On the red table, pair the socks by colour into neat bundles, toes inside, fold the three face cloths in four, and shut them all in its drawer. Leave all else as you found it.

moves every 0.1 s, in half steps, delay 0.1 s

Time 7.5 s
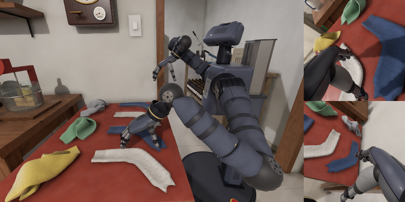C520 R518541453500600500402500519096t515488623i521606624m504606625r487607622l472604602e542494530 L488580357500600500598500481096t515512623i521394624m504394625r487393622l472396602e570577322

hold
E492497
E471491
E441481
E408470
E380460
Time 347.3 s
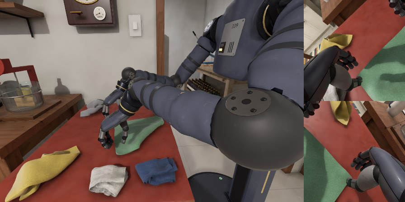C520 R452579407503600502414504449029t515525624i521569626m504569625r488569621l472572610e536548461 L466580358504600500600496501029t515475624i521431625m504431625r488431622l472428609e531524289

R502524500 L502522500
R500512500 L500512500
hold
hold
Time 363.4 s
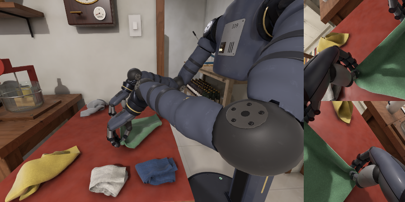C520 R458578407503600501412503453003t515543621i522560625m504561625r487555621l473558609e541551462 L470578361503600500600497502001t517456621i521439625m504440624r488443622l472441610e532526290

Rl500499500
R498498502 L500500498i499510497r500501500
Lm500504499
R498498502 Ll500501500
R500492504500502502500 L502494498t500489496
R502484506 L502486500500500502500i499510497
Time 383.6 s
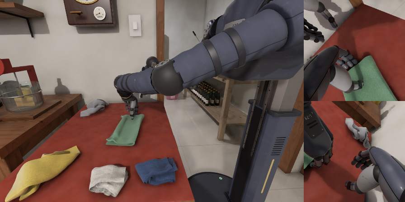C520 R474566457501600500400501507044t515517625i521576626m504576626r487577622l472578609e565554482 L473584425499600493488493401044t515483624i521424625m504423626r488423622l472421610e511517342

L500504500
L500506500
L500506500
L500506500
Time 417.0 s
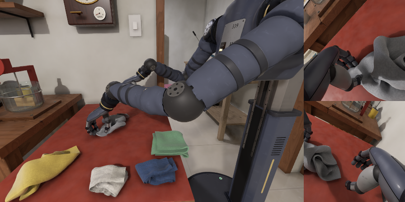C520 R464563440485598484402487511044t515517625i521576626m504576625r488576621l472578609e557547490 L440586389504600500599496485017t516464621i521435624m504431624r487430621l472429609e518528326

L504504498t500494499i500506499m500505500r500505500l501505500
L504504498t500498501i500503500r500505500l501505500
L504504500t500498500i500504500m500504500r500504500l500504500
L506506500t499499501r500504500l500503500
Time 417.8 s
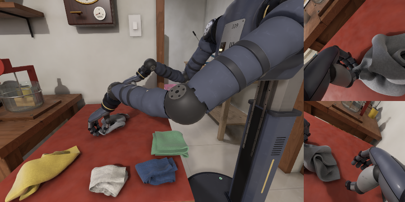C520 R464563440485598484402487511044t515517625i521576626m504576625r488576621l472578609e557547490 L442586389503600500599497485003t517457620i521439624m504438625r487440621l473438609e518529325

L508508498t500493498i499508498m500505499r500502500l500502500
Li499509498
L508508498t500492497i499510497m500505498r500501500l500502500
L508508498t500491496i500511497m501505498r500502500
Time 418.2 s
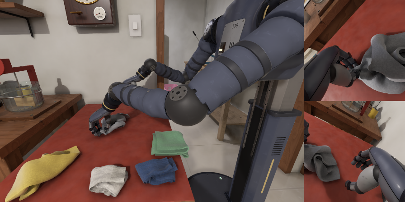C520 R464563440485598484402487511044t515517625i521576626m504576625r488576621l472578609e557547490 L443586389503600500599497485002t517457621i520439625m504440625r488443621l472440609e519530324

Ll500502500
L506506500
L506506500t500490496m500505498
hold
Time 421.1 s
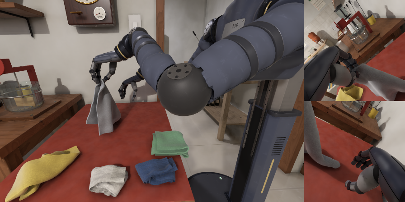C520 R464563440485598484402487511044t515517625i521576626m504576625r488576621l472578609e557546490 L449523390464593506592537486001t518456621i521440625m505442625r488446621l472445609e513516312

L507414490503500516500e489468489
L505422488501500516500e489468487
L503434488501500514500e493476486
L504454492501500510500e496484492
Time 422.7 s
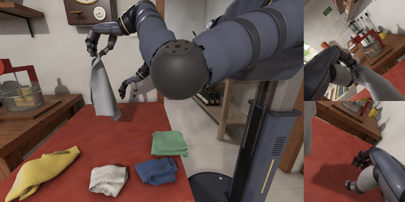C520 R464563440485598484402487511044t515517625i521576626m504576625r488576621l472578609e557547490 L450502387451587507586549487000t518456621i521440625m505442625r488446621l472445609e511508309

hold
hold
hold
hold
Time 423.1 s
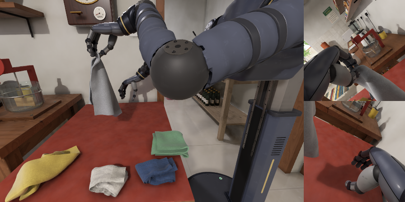C520 R464563440485598484402487511044t515517625i521576626m504576625r488576621l472578609e557547490 L450502387451587507586549487000t518456621i521440625m505442625r488446621l472445609e511508309

hold
hold
hold
hold
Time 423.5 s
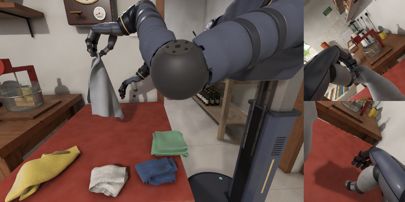C520 R464563440485598484402487511044t515517625i521576626m504576625r488576621l472578609e557547490 L450502387451587507586549487000t518456621i521440625m505442625r488446621l472445609e511508309

hold
hold
hold
hold
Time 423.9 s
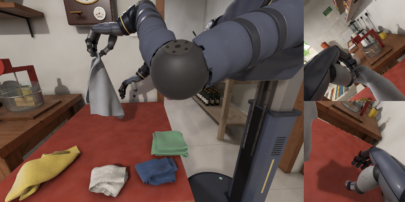C520 R464563440485598484402487511044t515517625i521576626m504576625r488576621l472578609e557547490 L450502387451587507586549487000t518456621i521440625m505442625r488446621l472445609e511508309

hold
hold
hold
hold
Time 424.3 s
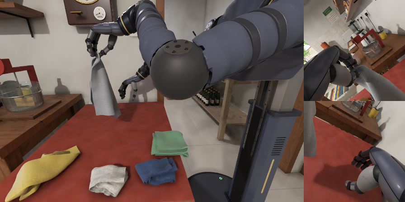C520 R464563440485598484402487511044t515517625i521576626m504576625r488576621l472578609e557547490 L450502387451587507586549487000t518456621i521440625m505442625r488446621l472445609e511508309

hold
hold
hold
hold
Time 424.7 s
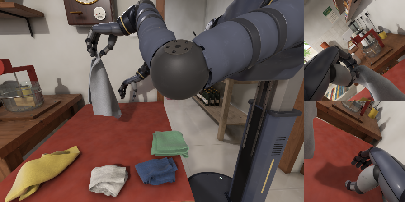C520 R464563440485598484402487511044t515517625i521576626m504576625r488576621l472578609e557547490 L450502387451587507586549487000t518456621i521440625m505442625r488446621l472445609e511508309

hold
hold
hold
hold
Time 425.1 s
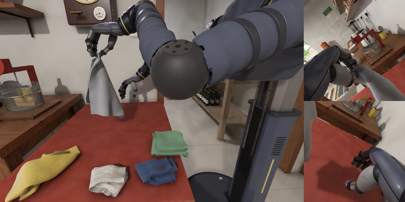C520 R464563440485598484402487511044t515517625i521576626m504576625r488576621l472578609e557547490 L450502387451587507586549487000t518456621i521440625m505442625r488446621l472445609e511508309

hold
hold
hold
hold
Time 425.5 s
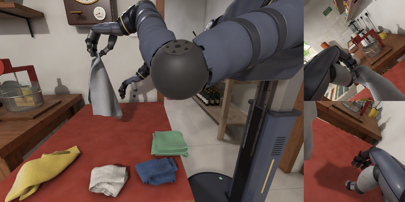C520 R464563440485598484402487511044t515517625i521576626m504576625r488576621l472578609e557547490 L450502387451587507586549487000t518456621i521440625m505442625r488446621l472445609e511508309

hold
hold
hold
hold
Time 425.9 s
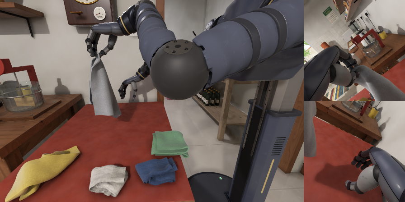C520 R464563440485598484402487511044t515517625i521576626m504576625r488576621l472578609e557547490 L450502387451587507586549487000t518456621i521440625m505442625r488446621l472445609e511508309

hold
hold
hold
hold
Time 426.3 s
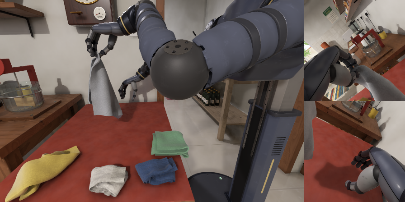C520 R464563440485598484402487511044t515517625i521576626m504576625r488576621l472578609e557547490 L450502387451587507586549487000t518456621i521440625m505442625r488446621l472445609e511508309

R500498498498500500500i500501500m500501500r499501500l500501500 L502498496502504500500
R500496494496500500500t500499500i500502500m500502500r499502500l500502500 L502498494502508500500
R497492488490498501500 L501498490500514498500
R497490484486498501500t500497500i500503500m500503500r500503500l500503500 L501496486500522498500
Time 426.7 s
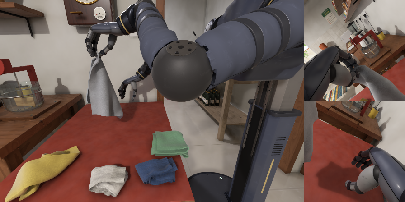C520 R463562439485597480402487511046t515517625i521578626m504578625r487578621l472580609e557547490 L450502386452587510585549482000t518456621i521440625m505442625r488446621l472445609e512508306

R497488482484498501500 L501496482500528496500
R497486478482498501500t500496500i500503500m500503500r500503500l500503500 L503496478498530496500t499489496
R497486478480498499500 L501496478498532496500
R497486478480498499500t500497500i500503500m500503500r500503500l501503500 L501496480500532496500
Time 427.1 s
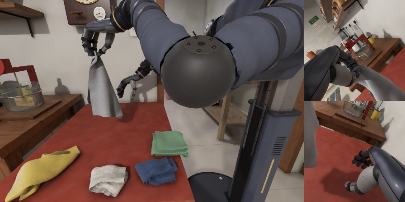C520 R463560434485593468401488512053t515513625i521581626m504581625r487581621l472583609e557548488 L451502382458589518581546464000t518456621i521440625m505442625r488446621l472445609e516507297

R495486478480498501500 L501496480500532496500i499513496
R497488478480498501500t500497500i500503500m500503500r500503500l500503500 L501498480498532496500t499488495r500501500
R497488478480498501500 L501498480498534496500
R497488480480498501500t500497500i500503500m500503500r500503500l500502500 L501498482498532496500m500506498l500501500
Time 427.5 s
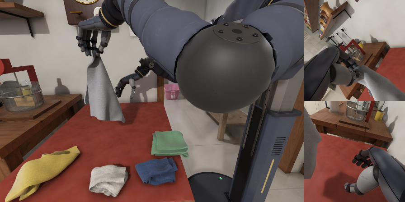C520 R462557429485588454401489512059t515510625i521584626m504584625r487584621l472587609e557549486 L451501379466590526571543444000t518457622i520440626m505442625r488447621l472445609e519505289

R497488480478498501500m500502500 L501498482498532498500e511482477
R497488480478498501500t500497500i500503500m500503500r500503500l500502500 L501498482498532498500t499487495
R497488480480498501500 L501498482498532496500r500501500
R497490478480498501500t500497500i500503500m500503500r500503500l500503499 L501500482498532496500i500513495
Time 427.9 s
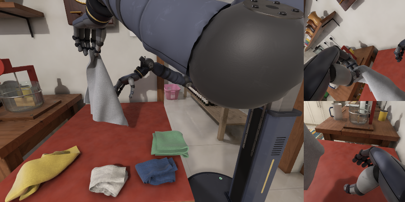C520 R461554424485580441401490512064t515507625i521587626m504587625r487587621l472589609e558550484 L452501375475591532557541429000t519456622i520440626m504443625r488447621l472446609e521502286

R495490478480498501500 L501500482498532498500i500514495m500506497l500501500
R497490480480498501500t500497500i500502500m500502500r500503500l500502499 L501500484498532498500t499487494
R497490482478498503500 L501500484496534498500
R497490482478498503500t500497500i500502500m500502500r500503500l500502500 L501498484496534498500
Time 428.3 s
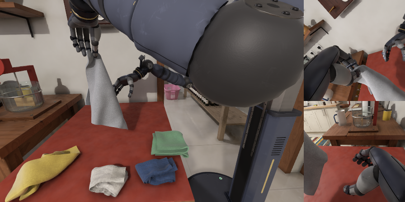C520 R460551419485569430401491512069t515505625i521589626m504589625r487590621l472591608e559552482 L452501371484592535539538416000t519456622i521440626m504443625r488448621l472446609e520502287

R497490480478498501500m500502500 L501498486496532498500
R497492480480498501500t500498500i500503500m500503501l500502499 L501498486496530498500
R499494482482498501500m500502501 L501500486496530498500
R499492486484498501500m500501500l500501500 L501500488498526500500
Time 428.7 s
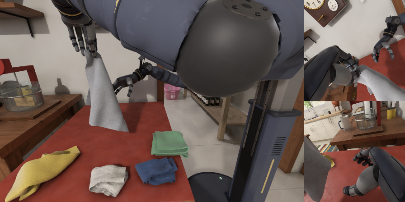C520 R459549415486558420401491511075t515502625i521592626m504592626r487592621l472593607e560553479 L453501368493593535519536409000t519456622i521441626m504444625r488448621l472447609e517500291

R499494490488500501500 L500498494498518500500
R500498494492500500500 L500500496498510500500
hold
hold
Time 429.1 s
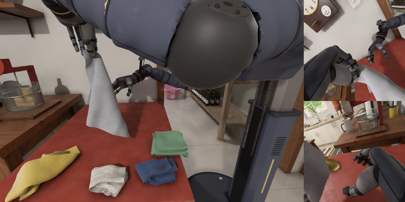C520 R459548413486553416401492512075t515502625i521592626m504592625r487592621l472594608e560554478 L453501367496594535510535407000t520456622i521441626m504444625r488448621l472447609e515499293

hold
hold
hold
hold
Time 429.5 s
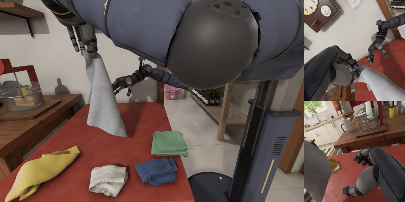C520 R459548413486553416401492512075t515502625i521592626m504592625r487592621l472594608e560554478 L453501367496594535510535407000t520456622i521441626m504444625r488448621l472447609e515499293

hold
hold
hold
hold
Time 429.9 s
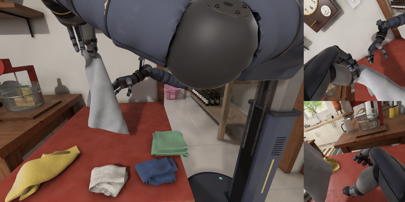C520 R459548413486553416401492512075t515502625i521592626m504592625r487592621l472594608e560554478 L453501367496594535511535407000t520456622i521441626m504444625r488448621l472447609e515499293

hold
hold
hold
hold
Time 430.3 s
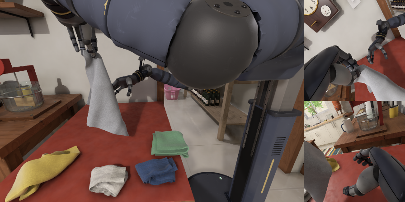C520 R459548413486553416401492512075t515502625i521592626m504592625r487592621l472594608e560554478 L453501367496594535511535407000t520456622i521441626m504444625r488448621l472447609e515499293

hold
hold
hold
hold
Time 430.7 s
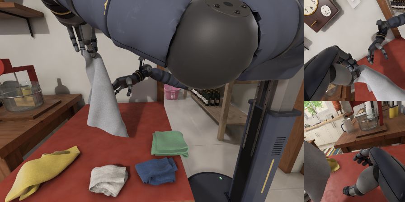C520 R459548413486553416401492512075t515502625i521592626m504592625r487592621l472594608e560554478 L453501367496594535511535407000t520456622i521441626m504444625r488448621l472447609e515499293

hold
hold
hold
hold
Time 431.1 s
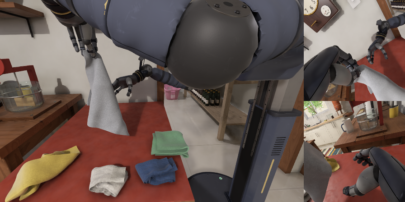C520 R459548413486553416401492512075t515502625i521592626m504592625r487592621l472594608e560554478 L453501367496594535511535407000t520456622i521441626m504444625r488448621l472447609e515499293

hold
hold
hold
hold
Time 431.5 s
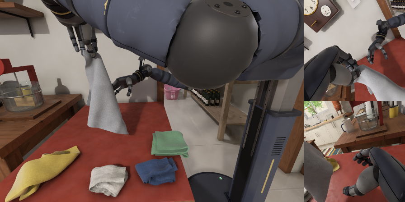C520 R459548413486553416401492512075t515502625i521592626m504592625r487592621l472594608e560554478 L453501367496594535511535407000t520456622i521441626m504444625r488448621l472447609e515499293

hold
hold
hold
hold
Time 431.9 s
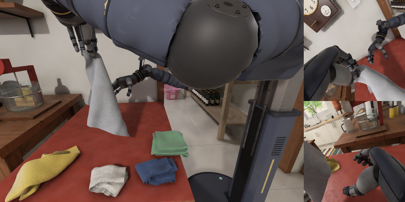C520 R459548413486553416401492512075t515502625i521592626m504592625r487592621l472594608e560554478 L453501367496594535511535407000t520456622i521441626m504444625r488448621l472447609e515499293

hold
hold
hold
hold
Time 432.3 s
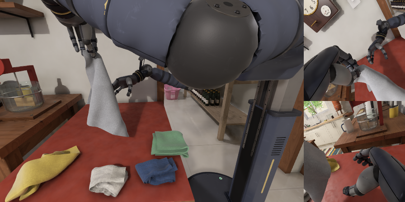C520 R459548413486553416401492512075t515502625i521592626m504592625r487592621l472594608e560554478 L453501367496594535511535407000t520456622i521441626m504444625r488448621l472447609e515499293

hold
hold
hold
hold
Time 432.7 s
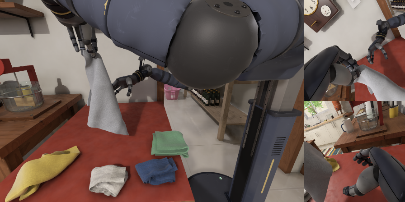C520 R459548413486553416401492512075t515502625i521592626m504592625r487592621l472594608e560554478 L453501367496594535511535407000t520456622i521441626m504444625r488448621l472447609e515499293

hold
hold
hold
hold
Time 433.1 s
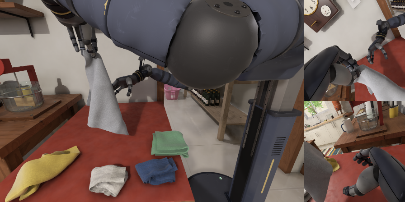C520 R459548413486553416401492512075t515502625i521592626m504592625r487592621l472594608e560554478 L453501367496594535511535407000t520456622i521441626m504444625r488448621l472447609e515499293

hold
hold
hold
hold
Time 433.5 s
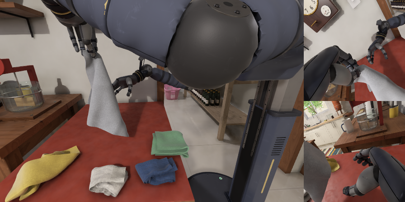C520 R459548413486553416401492512075t515502625i521592626m504592625r487592621l472594608e560554478 L453501367496594535511535407000t520456622i521441626m504444625r488448621l472447609e515499293

hold
hold
hold
hold
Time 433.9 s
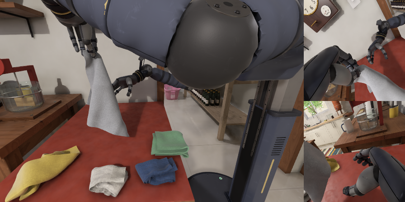C520 R459548413486553416401492512075t515502625i521592626m504592625r487592621l472594608e560554478 L453501367496594535511535407000t520456622i521441626m504444625r488448621l472447609e515499293

hold
hold
hold
hold
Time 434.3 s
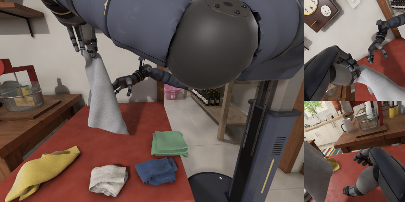C520 R459548413486553416401492512075t515502625i521592626m504592625r487592621l472594608e560554478 L453501367496594535511535407000t520456622i521441626m504444625r488448621l472447609e515499293

hold
hold
hold
hold
